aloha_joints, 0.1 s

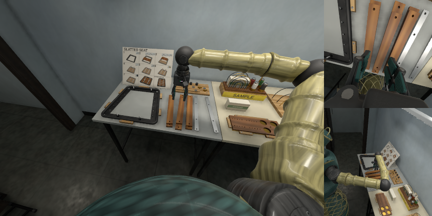R joints 111 64 76 120 101 90 -96, 619 -295 145, -1 1 -100, -49 -87 0, 52. Torso joints 562. Base. Head -18 45. Camera 127 -26 593, 67 -22 -71, -31 -95 0
[1.930, 1.110, 1.329, 2.098, 1.759, 1.563, -1.667, 0.46, 0.562, 0.000, 0.000, 0.000, -0.316, 0.785]

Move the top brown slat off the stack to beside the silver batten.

[1.891, 1.141, 1.287, 2.098, 1.689, 1.510, -1.695, 0.46, 0.562, 0.000, 0.000, 0.000, -0.314, 0.785]
